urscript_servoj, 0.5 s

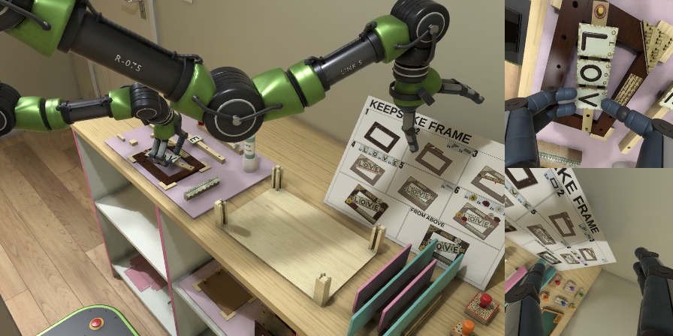R joints 30 48 68 0 -112 0, 721 -590 327, 61 -35 -71, 61 -36 71, 126, tips 0 -75 146, 12 74 147, -12 74 147. L joints -33 0 96 -32 -70 -126, 469 33 33, 0 0 -100, 96 29 0, 30, tips 0 24 129, 12 -23 131, -12 -23 131. Torso joints 716. Base. Camera -78 -876 769, 56 58 -60, 73 -69 1
servoj([0.5217, 0.8450, 1.1912, -0.0003, -1.9480, 0.0037]) # right
rq_move(0) # right
set_thumb([0.000, -0.075, 0.146]) # right
set_index([0.012, 0.074, 0.147]) # right
set_middle([-0.012, 0.074, 0.147]) # right
servoj([-0.5792, -0.0064, 1.6686, -0.5574, -1.2213, -2.1921]) # left
rq_move(193) # left
set_thumb([0.000, 0.024, 0.129]) # left
set_index([0.012, -0.023, 0.131]) # left
set_middle([-0.012, -0.023, 0.131]) # left
set_torso([0.716])
set_base([0.000, 0.000, 0.0000])

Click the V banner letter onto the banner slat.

servoj([0.5212, 0.8459, 1.1890, -0.0004, -1.9468, 0.0041]) # right
servoj([-0.5786, -0.0054, 1.6431, -0.5617, -1.2001, -2.1786]) # left
rq_move(223) # left
set_thumb([0.000, 0.019, 0.127]) # left
set_index([0.012, -0.018, 0.128]) # left
set_middle([-0.012, -0.020, 0.129]) # left
set_base([0.000, 0.000, 0.0004])
